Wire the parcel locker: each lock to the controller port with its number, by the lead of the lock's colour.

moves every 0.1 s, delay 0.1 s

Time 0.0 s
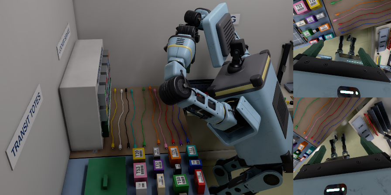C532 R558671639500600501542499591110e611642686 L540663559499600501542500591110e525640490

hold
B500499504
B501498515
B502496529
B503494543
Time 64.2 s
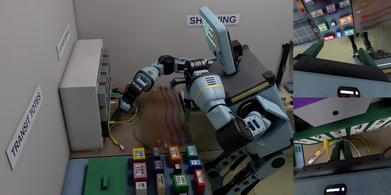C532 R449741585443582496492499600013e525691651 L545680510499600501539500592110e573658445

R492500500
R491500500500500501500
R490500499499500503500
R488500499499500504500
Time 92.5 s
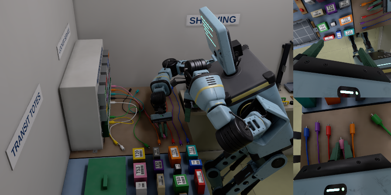C532 R521759566514582444403500477013e533703671 L545680510499600501539500592110e573658445

R495464514500514500500
R492467522500517500500
R486471527500518500500
R481476529500518500500
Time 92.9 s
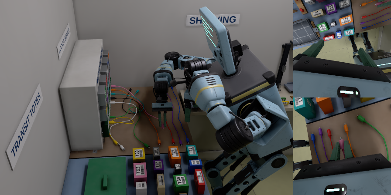C532 R517744575499582442400500501013e538695680 L545680510499600501539500592110e573658445

R477478529500518499500
R475479529500518499500
R474481529500518500500e514487516
R473481529500518500500
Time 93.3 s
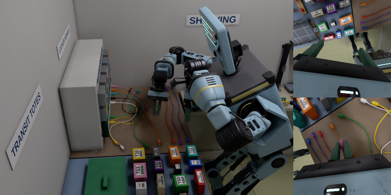C532 R506735587484582445404500528013e545690689 L545680510499600501539500592110e573657445

R473482530500518500500
R473483530500518500500
R473483531500518500500
R474484532500519500500
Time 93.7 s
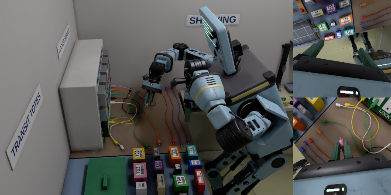C532 R494727601469582451416501554013e550687694 L545680510499600501539500592110e573657445

R475484533500519500500
R475485534501518500500e508492507
R476486534501518500500e507490505
R477487536500519500500
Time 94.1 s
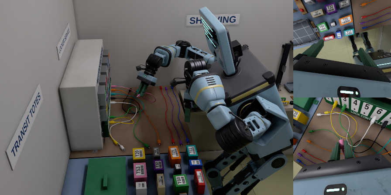C532 R483721616457582462434500575013e554684697 L545680510499600501539500592110e573658445

R477487536500518500500
R478490537500518500500
R478489538500519500500
R478491538500519500500
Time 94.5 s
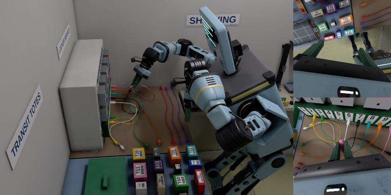C532 R473715632448582475458501591013e556682699 L545680510499600501539500592110e573657445

R476493536501518500500
R473497532500518500500e493495495
R468505521500517500500e486496488
R465512510500514500500e480499483
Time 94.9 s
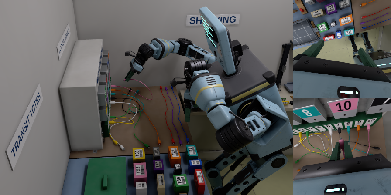C532 R461714645444582490484501599013e553681696 L545680510499600501539500592110e573658445

R468512502500508500500
R474507499
R486502498
R496500499
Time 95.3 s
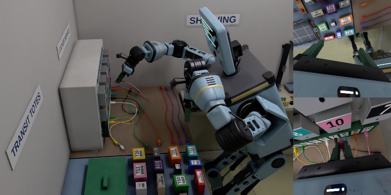C532 R450718646443582494491501600013e546681690 L545680510499600501539500592110e573658445

hold
hold
hold
R493500499
R487500498
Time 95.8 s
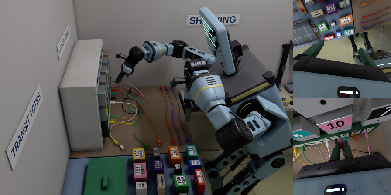C532 R450718646443582494491501600013e545681689 L545680510499600501539500592110e573658445

R487500498
R490500498
R491500499
R491500499
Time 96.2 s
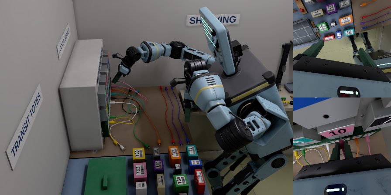C532 R444718645443582494491501600013e542681685 L545680510499600501539500592110e573658445

R491500500500501502500
R490500499
R488500499500500503500
R487500499500500504500
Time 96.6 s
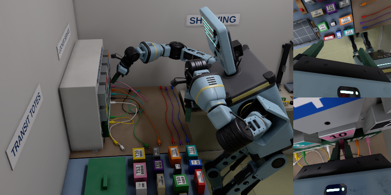C532 R442718645443582495492501600013e540682683 L546680510499600501539500592110e573658445

R490500500
hold
hold
R496500500500500502500
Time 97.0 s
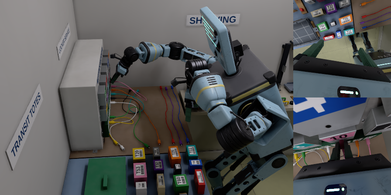C532 R442718645443582495491500600013e540682683 L546680510499600501539500592110e573658445

R501499500500500500500
R502499500
hold
hold
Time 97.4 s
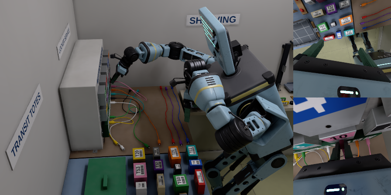C532 R442718645443582495491500600013e541682684 L545680510499600501539500592110e573658445

hold
R500500500
hold
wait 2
R501500500500500500519
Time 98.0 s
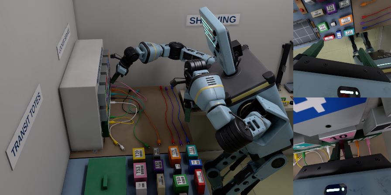C532 R442718645442582495491500600013e541682684 L545680510499600501539500592110e573658445

hold
hold
hold
R500499500
R506490501500502500500
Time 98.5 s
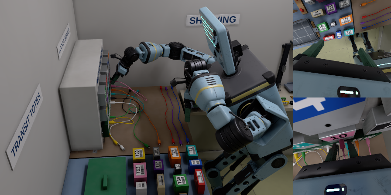C532 R442718645442582495491500600032e541682684 L545680510499600501539500592110e573658445

R514478502500503499500
R524479508500508500500
R532488515500515500500
R536499518500517499500
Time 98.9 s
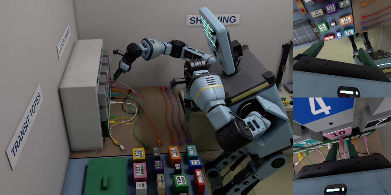C532 R450711647442582500501500600032e546679690 L545680510499600501539500592110e573658445

R537505520500518499500e522499520
R536510520500518500500e520500518
R536512520500518500500
R536513519500518499500
